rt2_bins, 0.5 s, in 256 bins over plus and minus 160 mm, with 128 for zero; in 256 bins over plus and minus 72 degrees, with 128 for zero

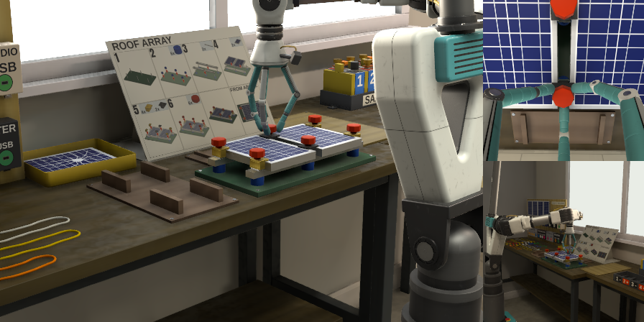R 587 -153 70, 0 0 -100, 49 87 0, 29, tips 0 -21 199, 19 9 199, -18 11 199. Base. Camera -685 1087 525, 71 -64 -29, -67 -74 0

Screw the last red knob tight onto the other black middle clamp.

0 128 128 128 128 128 138 203 128 125 128 129 130 128 125 130 128 128 128 128
